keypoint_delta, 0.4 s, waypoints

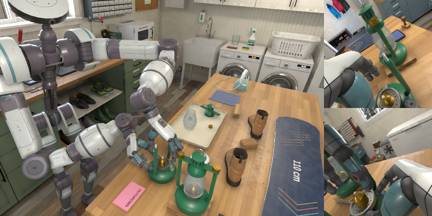R -13 718 733, 82 49 -30, -34 0 -94, 32, tips 27 22 153, 25 95 155, 9 54 91. L 31 643 721, 0 100 0, -88 0 47, 97, tips 22 0 154, 33 -119 155, 9 -116 155. Base. Camera 772, 2 50 86, 100 -4 0

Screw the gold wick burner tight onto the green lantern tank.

R503511498499504507495505498t494499500i496500500m500500500 L502504499525501483476501516t500485500i500516500m500518500
